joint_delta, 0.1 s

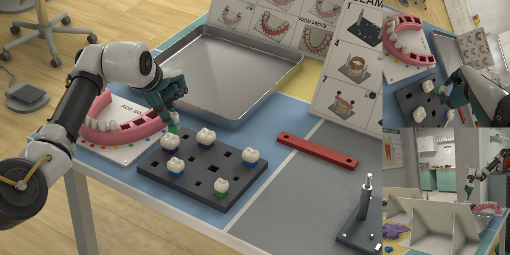R joints 12 46 97 37 -66 -18, 504 -502 120, 10 -33 -94, 96 29 0, 10, tips 15 29 124, 16 63 125, 6 44 64, -10 41 57, -22 41 52. Torso joints 412. Base. Camera -440 -964 884, 73 32 -60, 39 -92 -2

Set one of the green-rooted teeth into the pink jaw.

R510472534537472417490t501512497i502489497m500501499r499501499l500501499 B500500500
